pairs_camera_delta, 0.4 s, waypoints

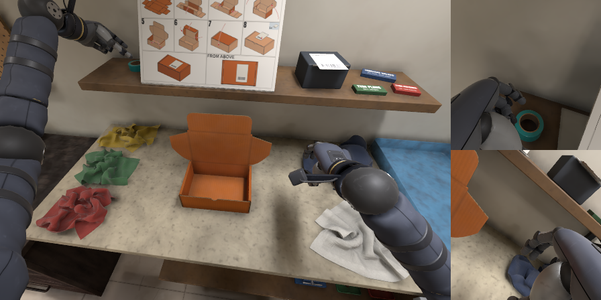R 232 51 529, 4 42 91, 13 -90 41, 62, tips 15 8 124, 24 85 125, 7 85 125, -10 41 66, -21 39 59. L -323 -326 632, 60 27 76, 47 65 -60, 52, tips 15 -1 124, 15 -92 125, 6 -44 74, -10 -41 66, -22 -39 60. Base. Head 8 45. Camera 1464, 0 -71 -71

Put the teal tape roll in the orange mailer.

R: position x=+0 y=+0 z=+0 rotation rx=+0.0 ry=-0.1 rz=+0.0 grip=+1 thumb thumb_x=+0 thumb_y=+0 thumb_z=+0 index index_x=+0 index_y=+0 index_z=+0 middle middle_x=+0 middle_y=+0 middle_z=+0 ring ring_x=+0 ring_y=+0 ring_z=+0 little little_x=+0 little_y=+0 little_z=+0 | L: position x=+6 y=-20 z=+22 rotation rx=-1.2 ry=-2.5 rz=-4.1 grip=-1 thumb thumb_x=+0 thumb_y=+0 thumb_z=+0 index index_x=+0 index_y=+0 index_z=+0 middle middle_x=+0 middle_y=+0 middle_z=+0 ring ring_x=+0 ring_y=+0 ring_z=+0 little little_x=+0 little_y=+0 little_z=+0 | base forward=+0 left=+0 turn_left=+0.0 | head pan=+0.0 tilt=-0.1
